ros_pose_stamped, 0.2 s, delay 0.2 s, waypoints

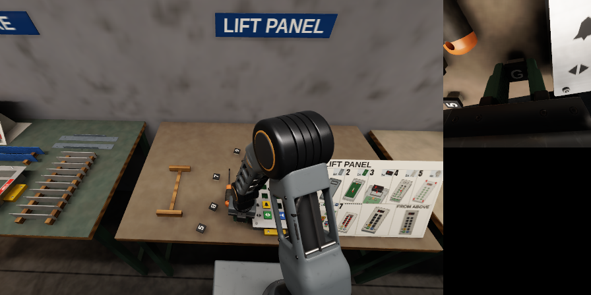R 358 110 30, 1 0 -100, -10 -99 0, 29. Base. Camera 21 170 758, 70 3 -72, 4 -100 0
pose: {position: {x: 0.3583, y: 0.1098, z: 0.0299}, orientation: {x: 0.999, y: -0.052, z: 0.003, w: 0.002}}
gripper: {position: 0.0287}
base: {forward: 0.0000, left: 0.0000, turn_left: 0.000}

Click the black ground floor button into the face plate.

pose: {position: {x: 0.3768, y: 0.0879, z: 0.0764}, orientation: {x: 0.999, y: -0.052, z: 0.003, w: 0.001}}
gripper: {position: 0.0004}
base: {forward: -0.0003, left: 0.0000, turn_left: 0.001}
